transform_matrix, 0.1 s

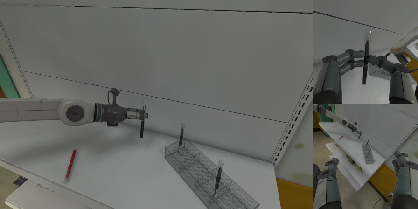R 470 -59 369, 14 93 -35, 95 -2 32, 126, tips 0 -75 146, 12 74 147, -12 74 147. L 502 583 145, 94 4 -35, 20 -89 41, 5, tips 0 12 129, 12 -10 130, -12 -10 130. Camera 335 80 523, 33 78 -53, 92 -39 0
right matrix: -0.290 0.947 0.137 0.470 0.374 -0.020 0.927 -0.059 0.881 0.320 -0.348 0.369; gripper: 0.126; thumb: 0.000 -0.075 0.146; index: 0.012 0.074 0.147; middle: -0.012 0.074 0.147
left matrix: 0.291 0.196 0.936 0.502 0.457 -0.889 0.044 0.583 0.841 0.415 -0.348 0.145; gripper: 0.005; thumb: 0.000 0.012 0.129; index: 0.012 -0.010 0.130; middle: -0.012 -0.010 0.130

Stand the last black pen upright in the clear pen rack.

right matrix: -0.291 0.947 0.137 0.470 0.374 -0.019 0.927 -0.059 0.881 0.321 -0.348 0.369
left matrix: 0.177 0.060 0.982 0.532 0.261 -0.965 0.012 0.539 0.949 0.255 -0.187 0.158; gripper: 0.000; thumb: 0.000 0.003 0.124; index: 0.012 -0.002 0.126; middle: -0.012 -0.002 0.126
